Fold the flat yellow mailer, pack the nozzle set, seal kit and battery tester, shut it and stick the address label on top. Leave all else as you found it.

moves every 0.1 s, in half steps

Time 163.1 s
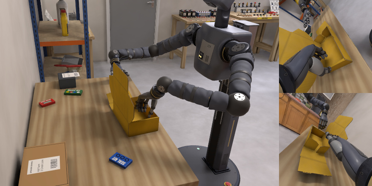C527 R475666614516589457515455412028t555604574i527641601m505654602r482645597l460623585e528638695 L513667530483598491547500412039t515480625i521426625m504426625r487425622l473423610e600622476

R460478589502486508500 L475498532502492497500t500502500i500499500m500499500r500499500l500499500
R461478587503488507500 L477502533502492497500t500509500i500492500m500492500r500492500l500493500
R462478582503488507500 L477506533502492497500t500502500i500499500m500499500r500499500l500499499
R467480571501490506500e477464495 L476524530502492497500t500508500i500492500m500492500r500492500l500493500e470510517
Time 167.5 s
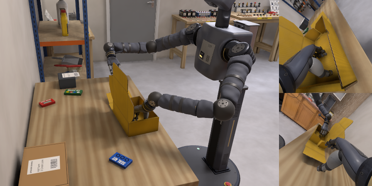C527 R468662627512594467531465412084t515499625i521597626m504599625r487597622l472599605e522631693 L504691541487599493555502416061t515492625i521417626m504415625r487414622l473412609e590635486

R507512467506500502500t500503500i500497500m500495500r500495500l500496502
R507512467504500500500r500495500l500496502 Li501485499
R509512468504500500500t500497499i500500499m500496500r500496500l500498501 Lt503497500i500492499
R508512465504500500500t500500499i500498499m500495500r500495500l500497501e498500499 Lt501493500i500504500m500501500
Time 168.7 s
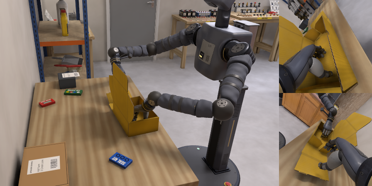C527 R477668607508597477532476408056t515510624i521581626m504581626r487580621l473582611e522634688 L504691542487599493555501417068t513495624i521407625m504418625r487414622l473412609e589635486

R512526463506500502500t500504500i500495500m500495500r500496500
R509540463t500504500i500495500m500495500r500496500l500506498
R508564465502500501500i500499500m500499500l500510499
R510568466503500499500t500510499i500495499m500498499l500501500
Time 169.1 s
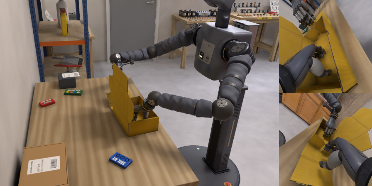C527 R479675601507598479532478408046t515515625i521576626m504577626r487576622l472587609e522637684 L504691542487599492555501417061t513489624i521408625m504418625r487414622l473412609e589635487

R511550464t500502500i500499500m500499500l500498500 Lt502492500
R510524461t500505499i500496499m500497499l500490500e498508485 Lt502496500i500510500m500499500
R510510461t500498500i500501500m499499500l499496500e496502488 Lt502500500i500509500m500498500
R501494477 Lt502502500
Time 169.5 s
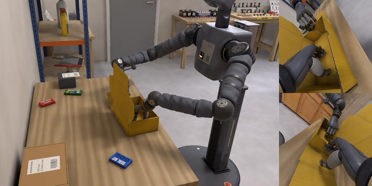C527 R483681593507598480532479408039t515520624i521574625m504575625r487576622l472579610e522640681 L504691543487599493555501417057t512486624i520410625m504417625r487414622l473412609e589635487

R487468509m499500501l500498500 Lt503503500i501507500
R478440538500502500500 Lt502503501
R476420549498502499500 Lt502503501m500499500
R472422556495500497500 Li500505501
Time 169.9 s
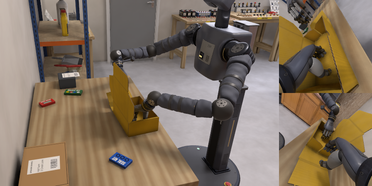C527 R480670600506598480531479407041t515519624i521575625m504575626r487576622l472578610e521635685 L503691543487599493555501417058t513486624i521410625m504416625r487414622l473412609e589635487

R463446573490498496500 Lt502504501
R456472591487500494500
R454488599485500493500
R454496601485500493500e506484528
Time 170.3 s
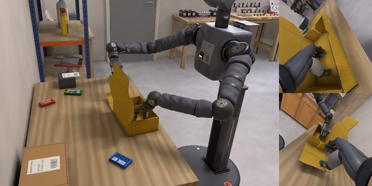C527 R471661621510595469531468411041t515519624i521575625m504575626r487576622l472578610e522632692 L503691543487599493555501417058t513487624i520411625m504415625r487414622l473412609e589635487

R454498599485500493500e503482518
R459496587487500494500e496482507
R465498570490500496500
R475500546494500498500
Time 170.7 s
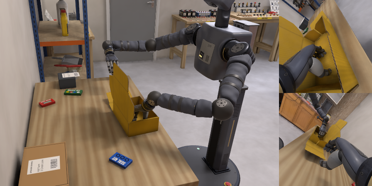C527 R464659638513591460529458414041t515519624i521575625m504575626r487576622l472578610e522628695 L503691543487599493555501417058t513486624i520411625m504415625r487414622l473412609e589635487

R487502520
hold
R494504494501500498500
R496504495
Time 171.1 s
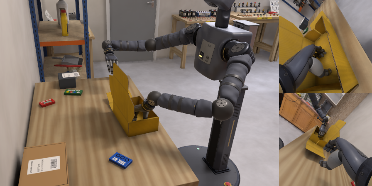C527 R463659640513590460529457414041t515519624i521575625m504575626r487576622l472578610e521628694 L503691543487599493555501417058t513486624i520411625m504415625r487414622l473412609e589635487

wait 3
R496502495
hold
hold
R498504496
hold
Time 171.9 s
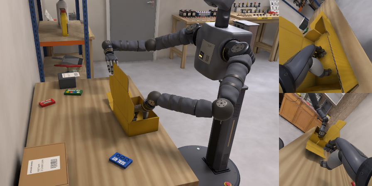C527 R464659640514591460529458414041t515519624i521575625m504575626r487576622l472578610e522628694 L503691543487599493555501417058t513486624i520411625m504415625r487414622l473412609e589635487

R496504495t500502500i500498500m500498499r500497500l500498500
R495512492498500499500t500505500
R498524489495500497500t500502500m500497500l500499500
R500530486492500497500i501500500m501500500r500497500l500496500
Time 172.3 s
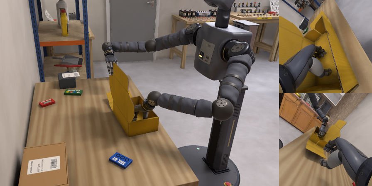C527 R464662639514589457529455415036t515522624i521573625m504573625r487573622l472576610e522629694 L503691543487599493555501417058t513486624i520411625m504415625r487414622l473412609e589635487

R501530484492500497500t500508499i500496500m500498500r500495500l500494500
R500530486492500497500t500501500i500499500m500498500r500498500l500499500
R500530486493500496500t500503500i500496500m500496500r500495500l500496500
R500532486493500496500t500502500i500496500m500496500r500496500l501496500
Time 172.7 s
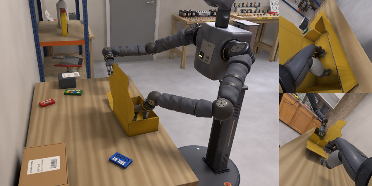C527 R465668636516586452528450418031t515524624i521570625m504570625r487568622l472571610e522632691 L503691543487599493555501417058t513486624i520411625m504415625r487414622l473412609e589635487

R500532486492500497500t500503500i500493500m500495500r500495500
R500536486492500497500i500496500m500496500r500496500l500495499
R502542482492500497500t500503500i500496500m500496500r500495500l500495499
R502554478495500497500i500496500m500495500
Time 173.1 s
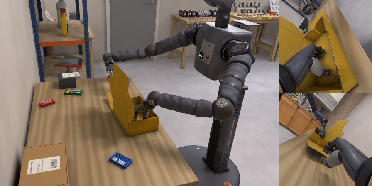C527 R466675633518583447527444422022t516528624i521565625m504565625r487562622l472565609e522636687 L503691543487599493555501417058t513486624i520411625m504415625r487414622l473412609e589635487

R503564476495500497500t500503500
R505564477t499503500i500497500m500496500
R503554481t499503500m500498500
R500534488t500501500m500499500
